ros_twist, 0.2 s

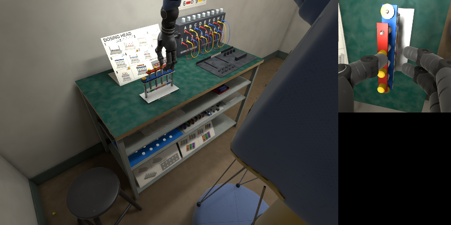R 693 -16 1005, 19 -2 -98, -98 8 -19, 23, tips 0 -23 174, 15 22 178, -15 23 178. Base. Camera 25 554 1474, 54 -49 -68, -67 -74 -1

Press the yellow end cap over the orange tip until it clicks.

twist: {linear: {x: 0.003, y: 0.004, z: -0.003}, angular: {x: 0.00, y: 0.00, z: 0.00}}
gripper: {position: 0.025}
thumb: {thumb_x: 0.000, thumb_y: -0.007, thumb_z: 0.002}
index: {index_x: 0.000, index_y: 0.000, index_z: 0.000}
middle: {middle_x: 0.000, middle_y: 0.000, middle_z: 0.000}
cmd_vel: {linear: {x: 0.000, y: 0.000}, angular: {z: 0.00}}
